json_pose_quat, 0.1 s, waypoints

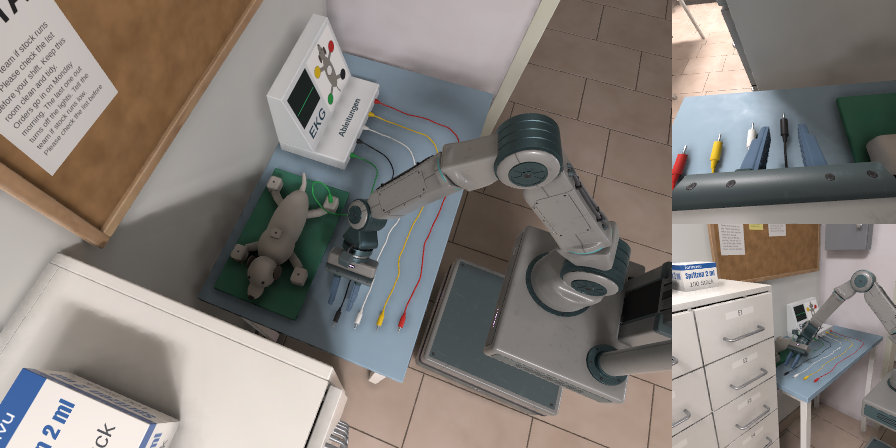R 536 265 44, -3 76 -64, 100 4 0, 34. Base. Camera 431 458 1022, 18 -35 -92, -92 -40 -3
{"arm": {"position": [0.536, 0.265, 0.044], "rotation": [0.303, -0.628, -0.654, -0.293], "gripper": 0.034}, "base": [0.000, 0.000, 0.000]}

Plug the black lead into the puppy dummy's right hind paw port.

{"arm": {"position": [0.534, 0.283, 0.024], "rotation": [0.302, -0.627, -0.657, -0.289]}, "base": [0.001, 0.000, 0.000]}
